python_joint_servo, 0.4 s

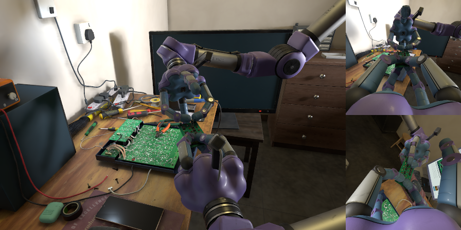R joints 35 7 67 113 -123 56, 670 -92 214, -2 89 -46, 100 -2 -6, 1, tips 0 -10 163, 121 0 174, 0 11 163, -121 0 174. L joints 43 0 33 129 -115 71, 682 -13 202, -6 -100 4, -69 7 72, 2, tips 0 10 177, 11 1 178, -1 -11 178, -11 0 177. Camera 805 399 506, -15 -87 -48, -98 18 -3
right.servo_j([0.612, 0.129, 1.172, 1.969, -2.144, 0.977])
right.gripper.move(0.001)
right.move_thumb(0.000, -0.010, 0.163)
right.move_index(0.121, 0.000, 0.174)
right.move_middle(0.000, 0.011, 0.163)
right.move_ring(-0.121, 0.000, 0.174)
left.servo_j([0.752, -0.006, 0.582, 2.256, -2.002, 1.239])
left.gripper.move(0.002)
left.move_thumb(0.000, 0.010, 0.177)
left.move_index(0.011, 0.001, 0.178)
left.move_middle(-0.001, -0.011, 0.178)
left.move_ring(-0.011, 0.000, 0.177)

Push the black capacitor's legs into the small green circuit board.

right.servo_j([0.600, 0.133, 1.204, 1.982, -2.155, 1.003])
right.gripper.move(0.000)
right.move_thumb(0.000, -0.006, 0.160)
right.move_index(0.122, 0.000, 0.174)
right.move_middle(-0.001, 0.006, 0.159)
left.servo_j([0.753, -0.006, 0.579, 2.260, -2.004, 1.238])
left.gripper.move(0.000)
left.move_thumb(-0.006, -0.018, 0.155)
left.move_index(-0.020, -0.016, 0.153)
left.move_middle(0.007, 0.029, 0.143)
left.move_ring(0.020, 0.014, 0.153)
